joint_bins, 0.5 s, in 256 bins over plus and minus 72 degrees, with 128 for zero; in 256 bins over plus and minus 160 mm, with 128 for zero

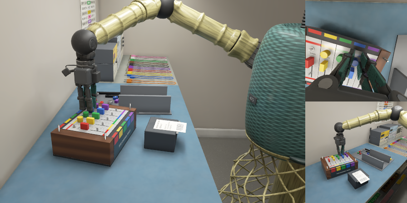R joints 116 18 59 81 -60 -74 72, 841 -6 124, 0 0 -100, -34 -94 0, 18. Torso joints 571. Base. Camera 708 902 511, -11 -92 -38, -99 10 4

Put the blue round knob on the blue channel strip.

129 128 128 128 128 128 128 76 129 128 128 128
